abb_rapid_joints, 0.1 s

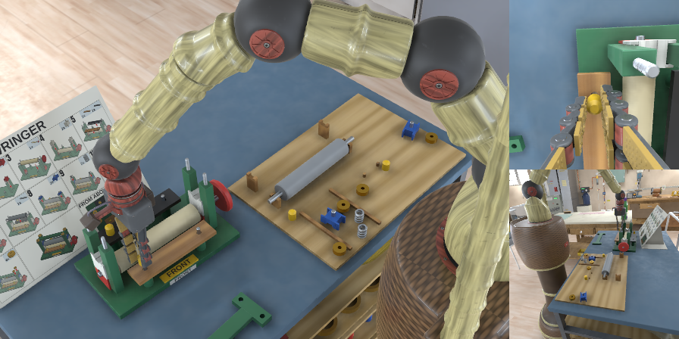R joints -33 37 33 72 0 38 126, 573 359 976, 0 0 -100, 100 -5 0, 16. Torso joints 413. Base. Camera -245 782 2110, 52 -47 -71, -70 -71 -4
MoveAbsJ [-33.4,37.0,33.2,72.3,0.1,37.5,126.4], vmax, fine, tool0;
g_MoveTo 15.6;
Set_torso [412.9];
Set_base [0.0,0.0,0.0];

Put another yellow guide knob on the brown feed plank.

MoveAbsJ [-33.3,37.2,33.3,72.2,0.1,37.3,126.3], vmax, fine, tool0;
g_MoveTo 9.0;
Set_base [-0.1,-0.1,0.0];
